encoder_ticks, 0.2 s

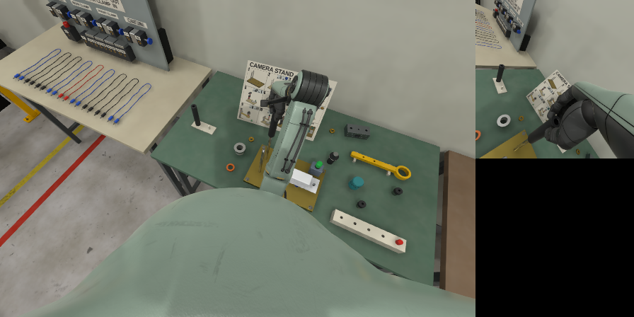R joints 26 23 119 17 -106 -16, 599 -172 354, 2 1 -100, 100 0 2, 18, tips 20 36 149, 31 72 151, 8 74 150, -13 52 67. Torso joints 840. Base. Camera 96 -4 942, 49 -3 -87, -6 -100 0
2347,2314,3397,2241,839,1869,18,20,36,149,31,72,151,8,74,150,-13,52,67,840,0,0,2048

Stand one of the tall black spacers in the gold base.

2347,2306,3394,2241,850,1866,4,22,55,144,29,62,147,8,65,147,-13,52,68,840,0,0,2048
